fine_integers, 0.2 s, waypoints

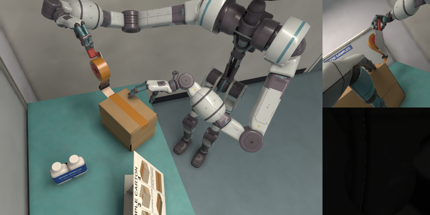R 563 -551 404, 6 67 -74, 12 73 68, 16, tips 23 40 153, 29 77 155, 6 76 154. L 478 -278 163, 46 -37 -81, -64 49 -59, 119, tips 21 14 152, 30 -125 155, 6 -130 155. Base. Camera 1120 206 1137, -54 -29 -79, -60 79 11
56257,-55133,40394,2059,29071,11352,1559,2252,4016,15270,2866,7675,15493,625,7556,15374,47787,-27789,16328,-12161,24713,-8162,11900,2112,1411,15172,3039,-12527,15471,563,-12958,15467,0,0,0

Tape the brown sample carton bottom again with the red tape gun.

56653,-55189,40283,2064,29124,11226,76,2466,6816,14271,2874,5476,14596,691,6321,14744,47820,-27703,15678,-12242,24856,-7855,10614,2118,1409,15198,3003,-11230,15767,565,-12957,15484,-4,0,2
